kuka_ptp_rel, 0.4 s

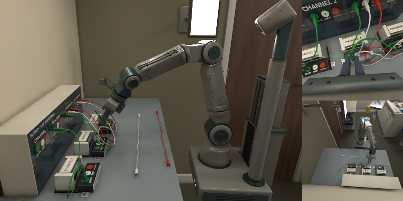R joints -1 8 19 104 -25 41 42, 584 123 157, 54 -6 -84, -12 -99 0, 11. Torso joints 369. Base. Camera 344 945 530, 4 -95 -32, -100 -5 2

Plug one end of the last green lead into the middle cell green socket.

PTP_REL {A1 -9.18, A2 6.45, A3 -5.67, A4 4.58, A5 -21.12, A6 -6.03, A7 28.61}
GRIP(0.0)
